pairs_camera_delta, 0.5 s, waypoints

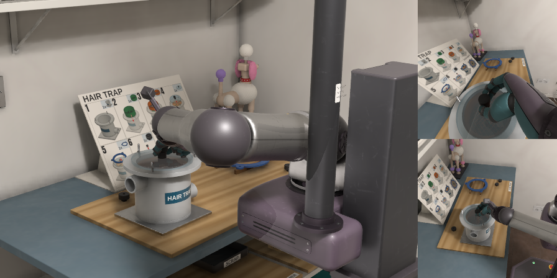R -115 26 1591, -49 50 72, 69 -28 67, 22, tips 15 27 125, 23 66 125, 6 61 125, -10 43 56, -22 42 51. Base. Camera 685, 0 -96 -29

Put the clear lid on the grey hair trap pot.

position x=+0 y=+0 z=+0 grip=+7 thumb thumb_x=+0 thumb_y=-5 thumb_z=+0 index index_x=+0 index_y=+4 index_z=+0 middle middle_x=+0 middle_y=+4 middle_z=+0 ring ring_x=+0 ring_y=-1 ring_z=+0 little little_x=+1 little_y=-1 little_z=+1 | base forward=+0 left=-1 turn_left=+0.0
